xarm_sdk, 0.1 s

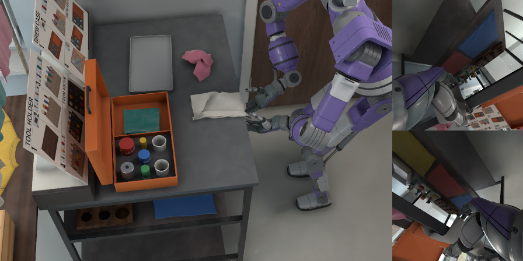R 380 -30 754, 88 28 37, 33 18 -93, 78, tips 15 1 124, 21 95 126, 4 94 125, -12 94 121. L 384 68 747, 86 -28 44, -39 20 90, 79, tips 15 0 125, 21 -94 126, 4 -94 125, -13 -94 122. Base. Camera 720 1359 2507, -6 -58 -81, -99 12 -2
right.set_servo_cartesian([380.3, -29.9, 754.4, -68.1, 3.9, -70.7])
right.set_gripper_position(694)
right.move_thumb(15.1, 0.7, 124.3)
right.move_index(21.0, 94.5, 125.7)
right.move_middle(3.9, 93.7, 125.1)
right.move_ring(-12.2, 93.7, 121.2)
left.set_servo_cartesian([384.0, 68.0, 746.5, 64.1, 3.7, 70.2])
left.set_gripper_position(696)
left.move_thumb(14.8, -0.4, 124.8)
left.move_index(21.2, -94.0, 125.8)
left.move_middle(3.6, -94.1, 125.4)
left.move_ring(-12.6, -94.0, 121.7)
base.move(0.0, 0.0, 0.0)

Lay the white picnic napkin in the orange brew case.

right.set_servo_cartesian([379.7, -29.4, 767.0, -68.2, 3.9, -70.7])
right.set_gripper_position(627)
right.move_thumb(15.0, 5.8, 124.8)
right.move_index(21.0, 92.0, 125.7)
right.move_middle(3.9, 89.1, 125.1)
right.move_ring(-12.2, 88.6, 121.2)
left.set_servo_cartesian([383.6, 68.4, 760.6, 65.6, 3.6, 70.3])
left.set_gripper_position(648)
left.move_thumb(14.8, -3.7, 124.8)
left.move_index(21.2, -91.0, 125.8)
left.move_middle(3.6, -91.8, 125.4)
left.move_ring(-12.6, -91.0, 121.7)
